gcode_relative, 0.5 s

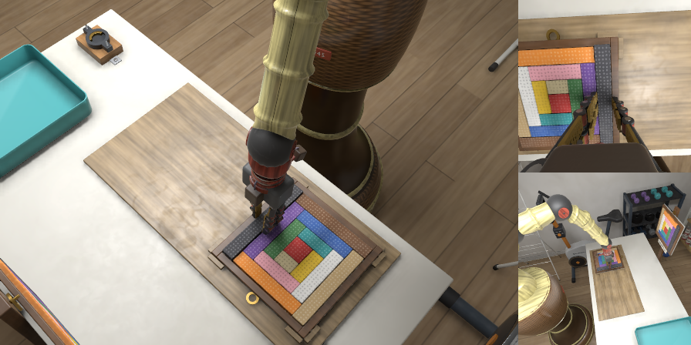R 616 53 50, 1 0 -100, -32 -95 0, 28. Base. Camera 1104 232 1093, -48 -19 -86, -42 91 3

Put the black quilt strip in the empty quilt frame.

G91 G1 X0.0 Y-0.3 Z-0.2 A0.0 B0.1 C0.0 S43.7
